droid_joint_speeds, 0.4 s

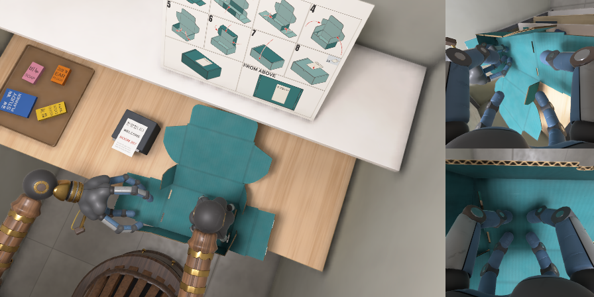R joints 41 7 -48 91 5 -96 -43, 575 -221 21, 0 0 -100, 64 77 0, 43, tips 0 -32 179, 31 0 179, 0 31 179, -31 0 179. L joints -37 -7 32 98 56 -80 -52, 528 7 100, 12 -80 -59, -54 44 -71, 100, tips 0 60 179, 60 0 179, 0 -60 179, -60 0 179. Torso joints 564. Base. Camera 573 -261 1134, 21 8 -97, 35 -94 0

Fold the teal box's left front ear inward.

[0.00, 0.00, 0.00, 0.00, 0.00, 0.00, 0.00, 0.70, 0.000, 0.000, 0.000, 0.003, 0.000, 0.000, 0.000, 0.002, 0.000, -0.002, 0.000, 0.000, -0.06, -0.44, -0.24, 0.42, -0.18, 0.58, -0.23, 0.49, 0.000, 0.000, 0.000, 0.000, 0.000, 0.000, 0.000, 0.000, 0.000, 0.000, 0.000, 0.000, 0.000, 0.000, 0.000, 0.000]
